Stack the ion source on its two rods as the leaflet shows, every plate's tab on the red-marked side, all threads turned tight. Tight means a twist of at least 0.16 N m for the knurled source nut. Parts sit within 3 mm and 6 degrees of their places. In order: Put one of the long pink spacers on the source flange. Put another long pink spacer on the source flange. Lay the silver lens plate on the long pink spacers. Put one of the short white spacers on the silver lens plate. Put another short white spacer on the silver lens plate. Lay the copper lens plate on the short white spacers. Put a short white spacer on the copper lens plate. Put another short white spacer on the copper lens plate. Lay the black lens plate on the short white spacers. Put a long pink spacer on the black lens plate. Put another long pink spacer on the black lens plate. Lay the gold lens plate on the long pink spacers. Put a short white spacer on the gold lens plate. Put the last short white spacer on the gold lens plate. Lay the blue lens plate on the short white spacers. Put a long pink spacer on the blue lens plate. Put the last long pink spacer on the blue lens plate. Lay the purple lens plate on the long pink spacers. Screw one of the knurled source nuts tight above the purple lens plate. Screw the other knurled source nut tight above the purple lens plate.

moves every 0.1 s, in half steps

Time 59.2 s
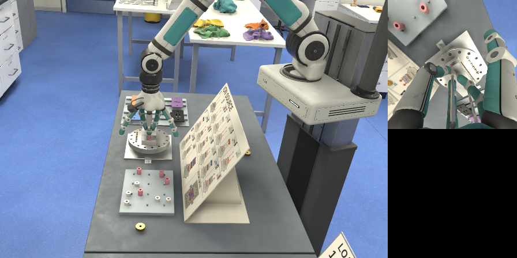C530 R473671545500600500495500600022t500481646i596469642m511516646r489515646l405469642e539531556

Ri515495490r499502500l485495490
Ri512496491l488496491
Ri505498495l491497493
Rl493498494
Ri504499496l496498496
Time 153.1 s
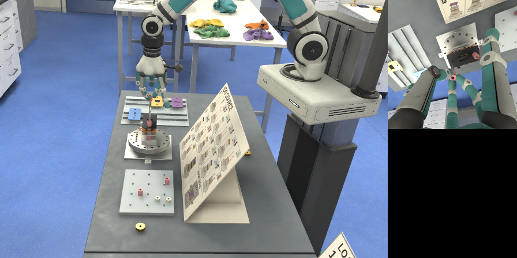C530 R472647563500600500407500464009t500489646i595469643m508511646r492510646l412471645e551519565

R502508502
R502508502
R502508500
R502504500
hold
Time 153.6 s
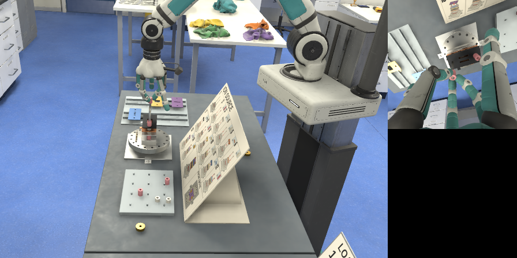C530 R472649563500600500407500464009t500489646i595469643m508511646r492510646l411471645e550520565

hold
R502514502
R502530502
R502546500
R502550500
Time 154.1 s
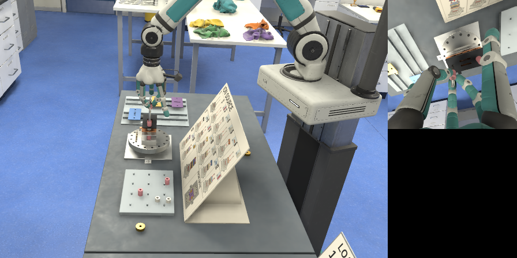C530 R472657563500600500407500464009t500489646i595469643m508511646r492510646l411471645e547523565

R502546500
R502532502500500500500t500509495i504499498m494493495r507492494
R504516502t500503498i501500499m498498498r502497498
Rt500499500i499500500m500501500r500501500
Ri499500501m500501500
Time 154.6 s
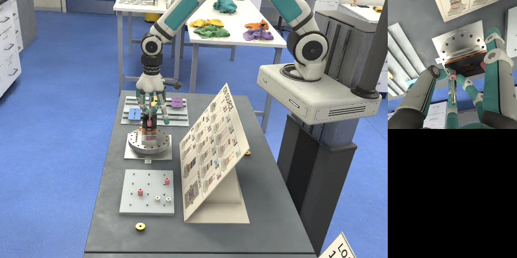C530 R472662563500600500407500464012t500487646i595469643m509512646r492512647l411471645e543526565

R502500500t500499500i497501502m500501500r500501500
Rm501501500r499501500
Rt500496500i502499499m502503500r498502500l496499498
Rt500494500m503504500r497504500
Rt500495500i506498496m502503500r498503500l494498497
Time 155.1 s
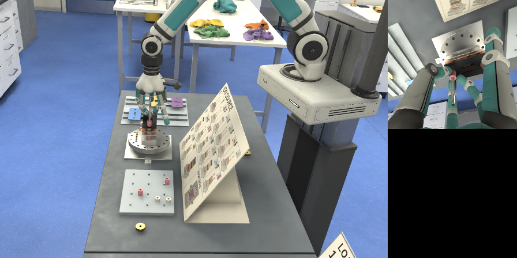C530 R472663563500600500407500464020t500483646i597468642m511515646r490514647l409470643e543526565

Ri508497494m501501500l489497494
Ri512496491l484495490
Rl486496490
Ri508498494l489496491
hold
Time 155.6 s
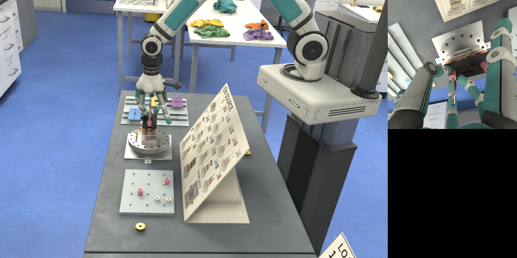C530 R472663563500600500407500464022t500481646i607465634m511516646r489516647l391465632e543526565

Ri504499497l495498496
R502494502i504499496
R502476502l499500500
R502452500i504499496l499500500
R502428500i502499498
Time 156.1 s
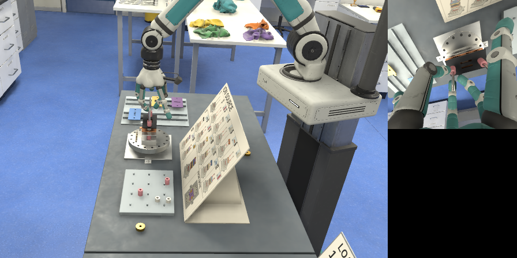C530 R472656563500600500407500464022t500481646i608465634m511516646r489516647l387463629e545524565

R502414502t500497501m501502501r499502500
R501426510t500494501m503504501r496505500
R501452524t500491500m505507500r495507500
R501482552500504500500t500489500i504499496m507509500r493509500
R501502582500508500500t500489500m507510500r493510500
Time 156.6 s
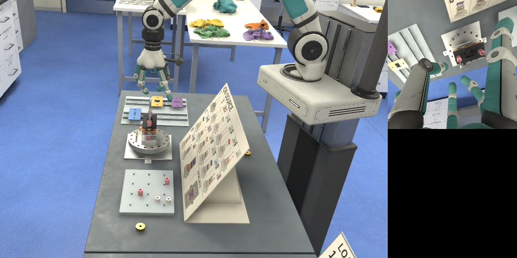C530 R472643571500600500406500466041t500471647i608465634m516523646r484523647l388464630e553518568

R502518602500512500500t500492500m506508500
R503528608500514500500
R503536608500514500500
R503538608500514500500t500499500
R504540606502514500500
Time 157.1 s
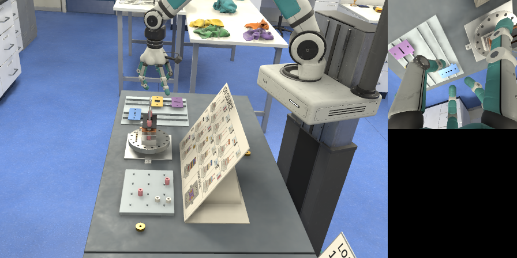C530 R472652600500600499402500478056t500464647i608465634m521529646r479529647l388464630e548523580

R504540604502514500500
R502544602502514500500i504498497
R504546602502514500500
R504550602502514500500
R504552598500514502500i503499497
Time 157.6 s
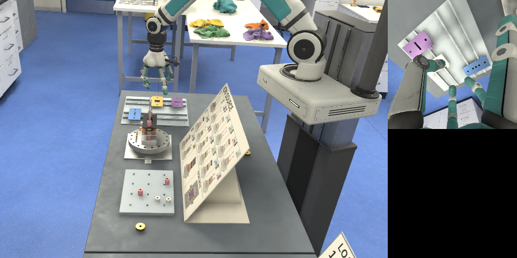C530 R472665628501600500400500491056t500464647i611464631m521529646r479529647l388464630e542533594

R502556592500512502500
R503556582502510500500
R503552554502506500500
R502542526
R504522506
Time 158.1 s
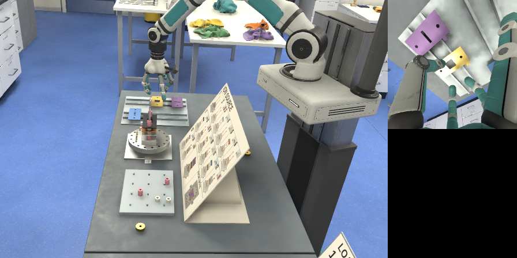C530 R472679643500600499400500497056t500464647i612463629m521529646r479529647l388464630e537546605

R502506500
R502500498
hold
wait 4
R504498498
hold
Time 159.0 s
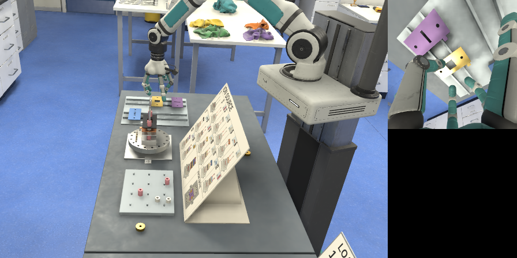C530 R472679643500600500400500497056t500464647i612463629m521529646r479529647l388464630e536547605

hold
R502496498
R502498498
R502508498
R504520500500498500500
R504532500500496500500
R504536500
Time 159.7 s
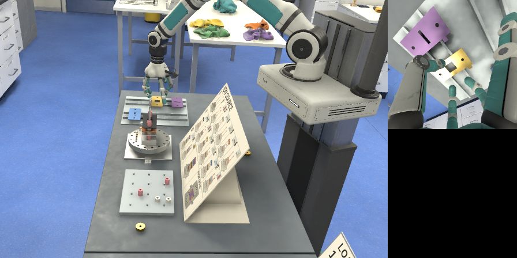C530 R472683643500600500400500495056t500464647i612463629m521529646r479529647l388464630e535550606

R504530498
R502520500
R504510498
hold
hold
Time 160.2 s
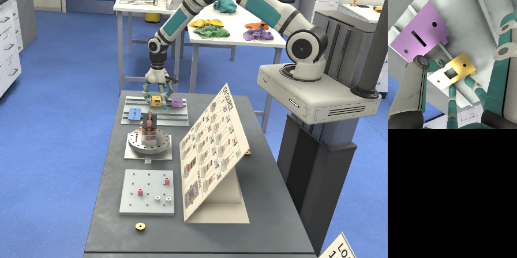C530 R473689643500600500400500495056t500464647i612463629m521529646r479529647l388464630e534553607

hold
Rt500502500m499499500r501498500
Rt500505500m497496500r503496500
R502498500t500505500
Rt500505500m497496500r503496500
Rt500505500m497496500r503496500
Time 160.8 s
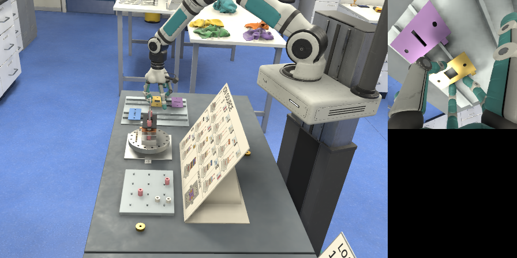C530 R473689643500600500400500495047t500469647i612463629m518526646r482525647l388464630e534553607

Rt500505500m497496500r503496500
Rt500505500m497496500r500499500
Rm501500500
Rt500506497i499501501m497495497r504494497l500501500
R502500498t500512494i494502505m494490495r507489495l503501503
Rt500517491m491486493r510485493l506502505
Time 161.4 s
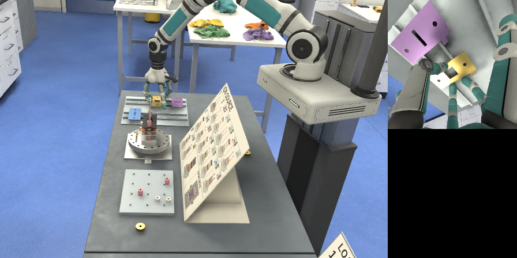C530 R472689643500600500400500495041t500472647i610464632m516524647r484525647l391465633e534553607

Ri494502505l507502506
Ri494502505r508486493l507502505
Ri494502505l506502505
Ri494502504l505501503
Ri494502504l505502504
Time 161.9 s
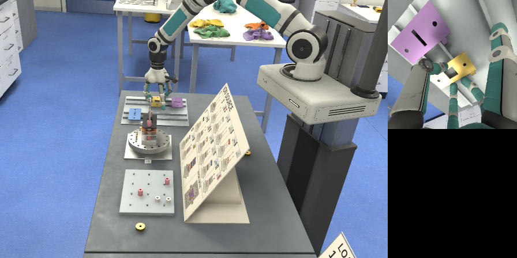C530 R472689643500600500400500495040t500472647i601467639m514524646r486525647l400467640e534553607

Ri494502504l504501502
Ri493502504l504501502
Ri493502504l500500499
hold
Ri496502502
R502496498
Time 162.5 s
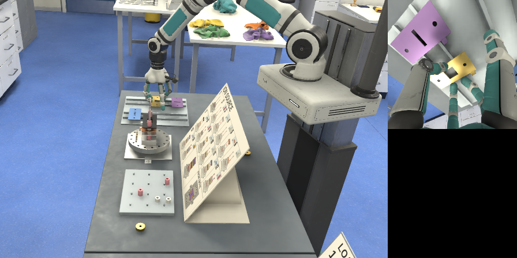C530 R472689643500600500400500495040t500473647i592470644m514525646r486525647l406469644e534553607

R502478498
R502454498i498500501
R503426488
R504410474
R501406452500498500500
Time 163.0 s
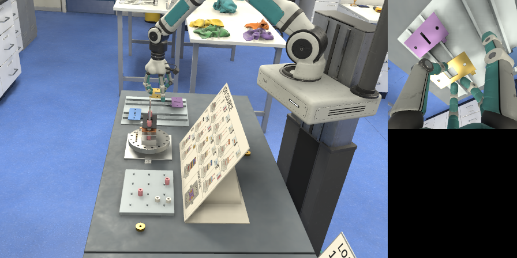C530 R472675641500600500400500495039t500472647i589471645m513524646r488524646l406469644e538543603

R500414432
R499424416
R500432408
R500440404
R500444402
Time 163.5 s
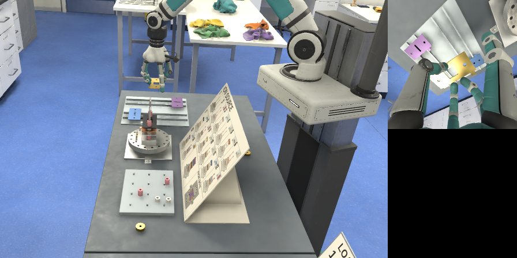C530 R472656619500600500400500494039t500472647i589471645m513524646r488524646l406469644e545528589

R500450400
R500454398
R500460396
R500462394
R499466392
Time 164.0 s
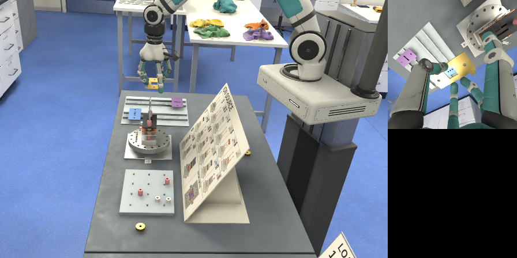C530 R472644591500600500400500494039t500472647i589471645m513524646r488524646l406469644e552520576

R499470392
R499474392
R500480394
R500488400
R499500412
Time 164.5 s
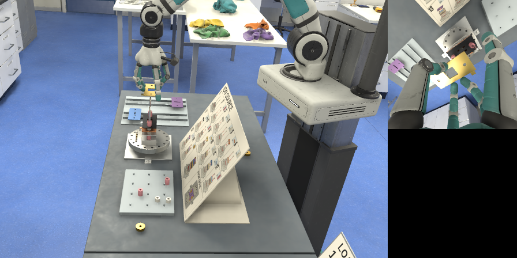C530 R471639562500600500400500494039t500472647i589471645m513524646r488524646l406469644e554517565

R500514442
R502522474
R502516494
R502508502
hold
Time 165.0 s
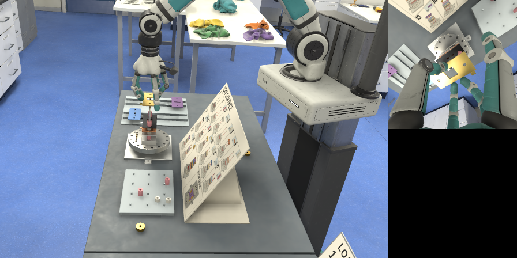C530 R471643553500600500400500494039t500472647i589471645m513524646r488524646l406469644e552519562

hold
hold
hold
hold
R502498504
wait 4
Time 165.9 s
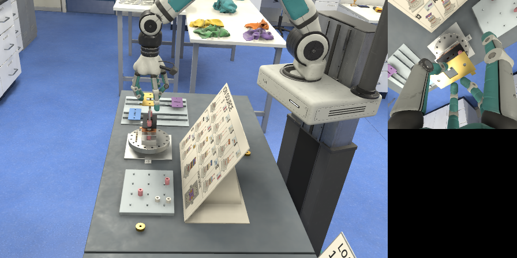C530 R471643554500600500400500494039t500472647i589471645m513524646r488524646l406469644e552519562

R500502500
R500506500
R502508500
R502508502
R502508502
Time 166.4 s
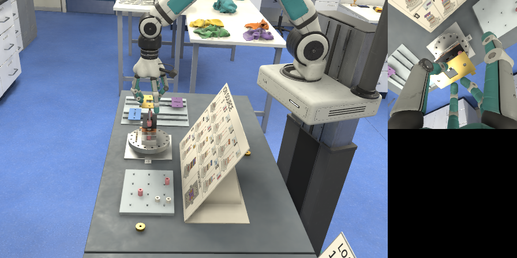C530 R471645554500600500400500494039t500472647i589471645m513524646r488524646l406469644e551520562

R502508502
hold
hold
R502498500
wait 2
R502498502
R502502502
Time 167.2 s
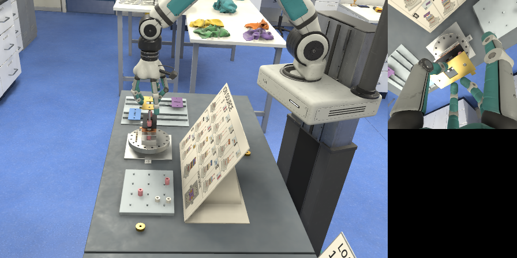C530 R471647554500600500400500494039t500472647i589471645m513524646r488524646l406469644e550520562

R502506502
R502508502
R502508502
R500506502
R498502502
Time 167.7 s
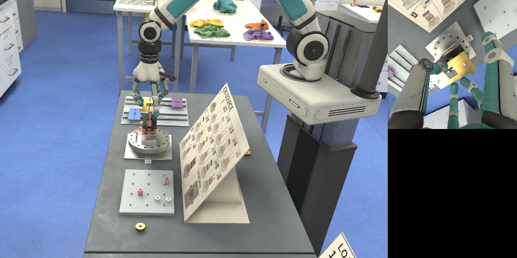C530 R471649554500600500400500494039t500472647i589471645m513524646r488524646l406469644e549521562

hold
R502502502
R504502502
R508502502
R506504500
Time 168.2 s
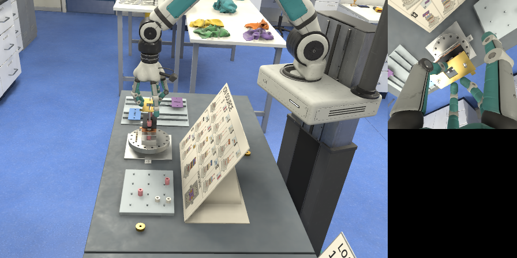C530 R471649554500600500400500494039t500472647i589471645m513524646r488524646l406469644e549521562

R502504498
R500500500
R502500502
R502502502
R502500502
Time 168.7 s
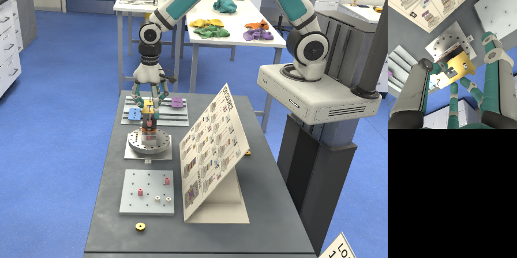C530 R471650554500600500400500494038t500472647i589471645m512524646r488524646l406469644e549521562

hold
hold
R502500502
R502516502
R502532502
R502540500
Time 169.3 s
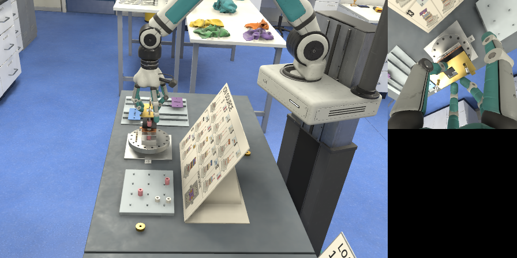C530 R471655554500600500400500494038t500472647i589471645m512524646r488524646l406469644e547523561

R500536500t500517491m495488494r505488494l496499497
R502522502t500511494i506498497m498492496r502492496l490497493
Rt500500498i513496492m504500499r496500499l486495489
Rt500493500i522493485m508506501r492506501
Rt500491500m509507501r490507501
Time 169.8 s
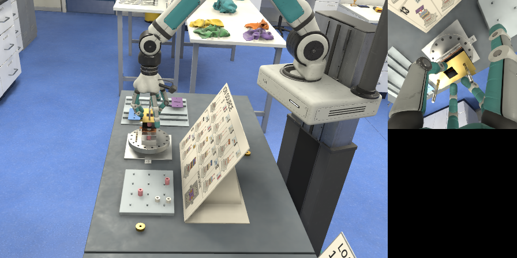C530 R471659554500600500400500494046t500469646i604466636m517526646r484526646l397466638e544525561

Ri513496490m508506501r492506501
Rt500496500m504503500l495499496
Rr498500500
Rl495498496
Rt500501500
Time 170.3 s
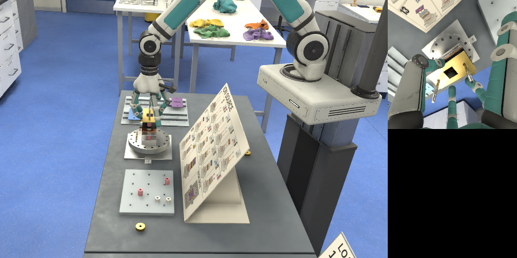C530 R471659554500600500400500494059t500463646i613463629m522530646r478530646l394465635e544525561

Rl496499497
Rl496499496
Rl496499496
hold
Rl498499498
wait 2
R502478500t500503500m498498500r502498500l495499495
R502456500t500506500m496495500r504495500
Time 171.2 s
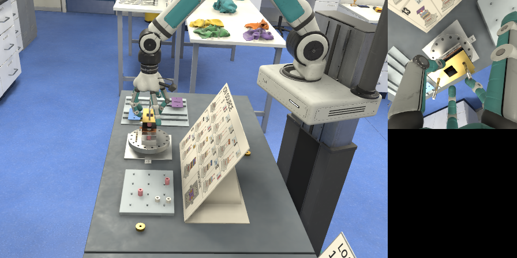C530 R471656554500600500400500494056t500465646i613463629m521530646r479529646l392465634e545525561

R502430500t500509500m494493500r506493500
R502416500t500510500m494491500r507491500
R505422486500490500500t500511500m494491500r507491500
R510444471500478500500t500503500m499498500r501498500
R515470447500458500500t500505498i499500501m497496498r503496498l496498497
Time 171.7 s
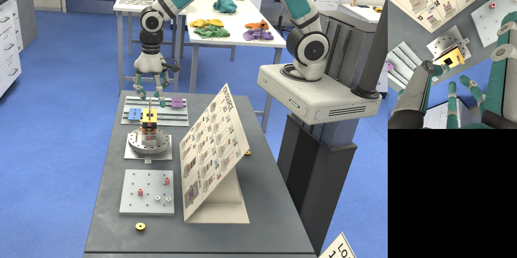C530 R472639549500600500401500483032t500477646i613463629m515520646r486519647l392465633e554517561

R520490427500438500500t500501500i499500500m499499500r501499500l495498496
R523508417500428500500t500503501m498497501r503497501
R523518417500426500500r502498501
R525526419500426500500t500500501m499499500r500499500
R523530421500426500500t500507497i502499498m496495497r504495497l501500500
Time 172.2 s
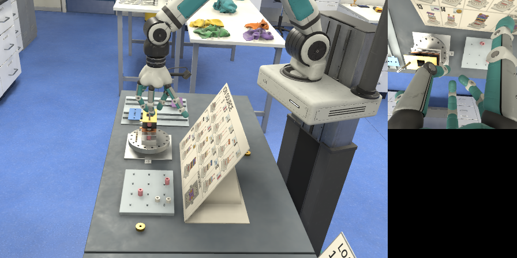C530 R478642529500600500429500430026t500480647i609464633m513518647r488517647l389464631e556518553

R523532423500426500500t500501500i504499496m498498500r501499500l498499498
R523534425498426500500
R521536425498426500500i504499496r499501501
R520538427498426500500l498500498
R522540427500426500500
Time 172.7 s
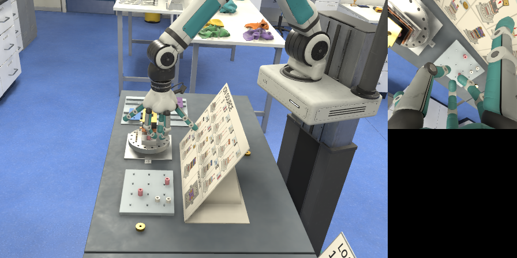C530 R484653506500600500497500400022t500481647i608465633m511516647r489516647l387463629e553522542

R522542427500426500500
R520542429498426500500
R520544431498428500500
R520546433498428500500
R520550433498428500500
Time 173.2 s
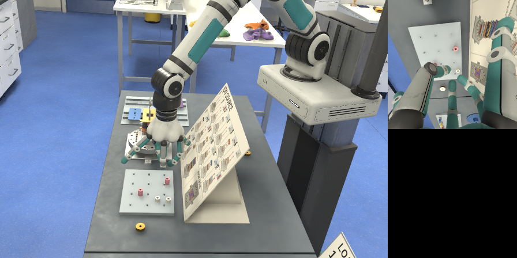C530 R489664489500600501556500417022t500481647i608465633m511516647r489516646l387464629e549531530

R518554437498436500500
R517556443498448500500
R512550463500470502500
R507538482500490502500
R502520496
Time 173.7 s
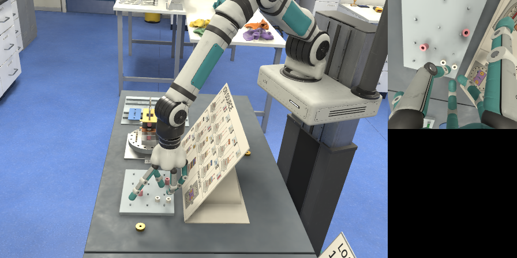C530 R493679475500600501583501445022t500481647i608465633m511516647r489516646l387464629e546541520

R502508502498500500500
hold
hold
hold
R504508504
R508520504
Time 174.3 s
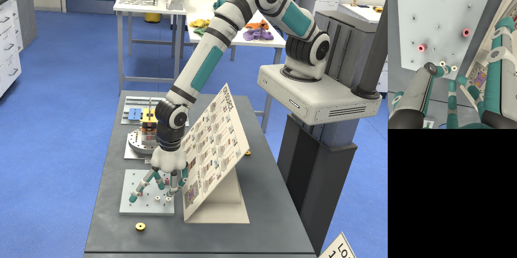C530 R493681476500600500583500445022t500481647i608465633m511516647r489516646l387464629e546542520

R510532505
R508536504
R504532504
R502522502
R502510502
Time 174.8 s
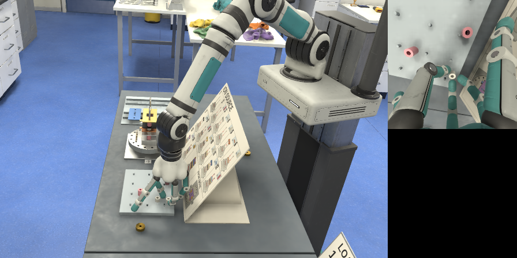C530 R494689476500600500583500445022t500481647i608465633m511516647r489516646l387464629e543547518

hold
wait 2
Rt500504500m498496500r502497500
R500498502t500506500m497495500r503496500
hold
Rt500506500m496495500r503496500
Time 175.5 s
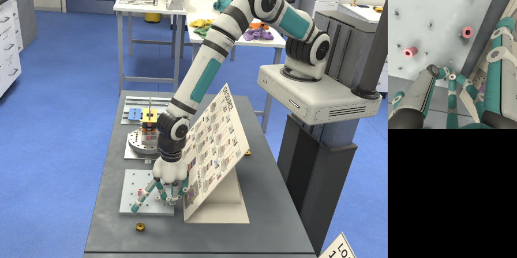C530 R494690476500600500583500445014t500486647i608465633m509512647r491513647l387464629e543547517

Rt500506500m496495500r503496500
Rt500502499m499498499r501499499
Rt500505496i503499497m497496496r502496497l502500502
Rt500508494i501500500m495494494r504494495l506502505
Rt500510494i497501502m495493495r505493495
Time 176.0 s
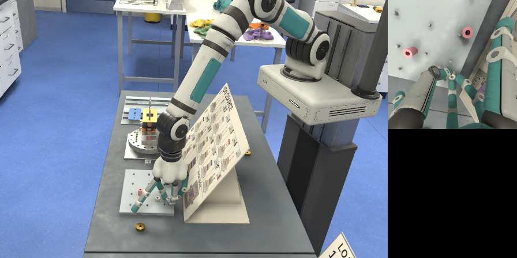C530 R494690476500600500583500445011t500487647i608465634m508510647r492512647l389464630e543547517

Rt500509495i495502504l506502505
Ri494502505l506502505
Ri494502504m495494496l506502505
R502486502i494502504r504494496l506502504
R502466502l506502504
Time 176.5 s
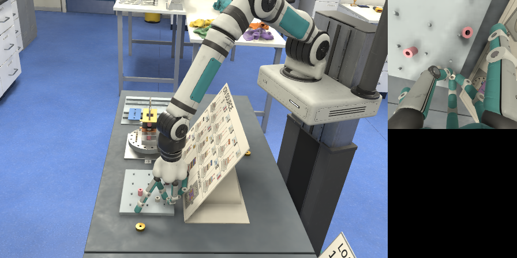C530 R494689476500600500583500445010t500488647i600468640m508510647r492512646l398467638e544547518

R499442510500502500500i494502504l507502504
R497424524500508500500i494502503l507502504
R489418543500516500500l507502504
R486420565500524500500i497501501l506502503
R481426581500530500500i496501502l505502502
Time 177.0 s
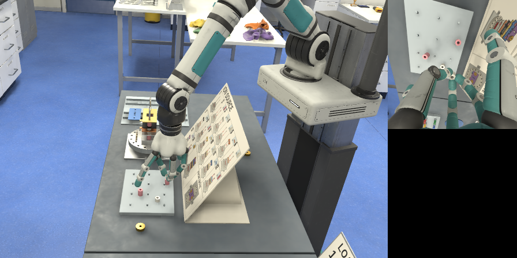C530 R492670484499600500577500436010t500488647i593470643m508510647r492512646l407470644e549533527

R480434591500532498500
R478442595500530498500
R478446597500530500500
R476448597502532500500
R476452599502532500500
